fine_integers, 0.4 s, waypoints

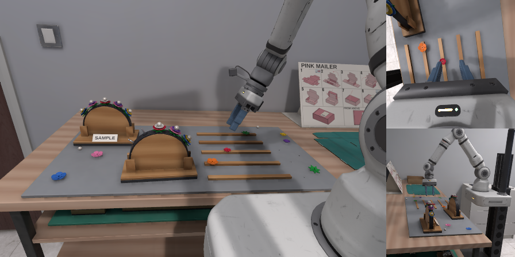R 527 67 99, -3 43 -90, 100 -7 -6, 43. Base. Camera -102 277 367, 91 -12 -41, -10 -99 5
52705,6747,9941,-20437,-18709,-3924,4264,0,0,0

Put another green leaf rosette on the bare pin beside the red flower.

62734,-2410,5496,-23067,-20991,-269,4264,1,0,0
